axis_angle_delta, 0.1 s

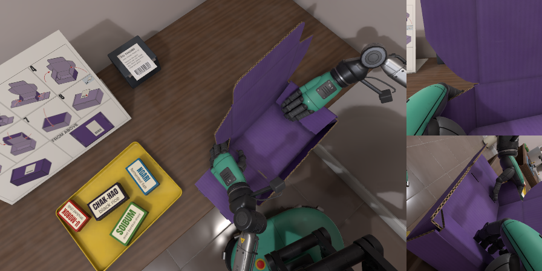R 544 -125 791, 25 9 -97, -31 95 1, 72, tips 15 3 125, 21 90 125, 4 90 125, -13 91 121, -27 91 109. L 509 113 777, 47 -47 -75, -86 -42 -28, 33, tips 22 -28 123, 21 -76 126, 4 -75 125, -11 -80 122, -26 -74 109. Base. Camera 381 244 1449, 29 -9 -95, -40 -92 -3

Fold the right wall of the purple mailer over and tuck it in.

right position: 0.5 -0.2 -0.4; rotation: 0.00 0.03 1.00 0.5; gripper: 6.3; thumb: 0.0 0.4 0.0; index: 0.0 -0.5 0.0; middle: 0.0 -0.5 0.0; ring: 0.0 -0.6 0.0; little: 0.0 -0.5 0.1
left position: -0.3 0.0 -1.2; rotation: -0.26 0.90 0.35 1.7; gripper: 4.1; thumb: -0.7 0.9 0.2; index: 0.0 0.2 0.0; middle: 0.0 0.0 0.0; ring: -0.1 0.9 -0.1; little: -0.1 0.2 0.0
base: 0.0 0.0 0.0
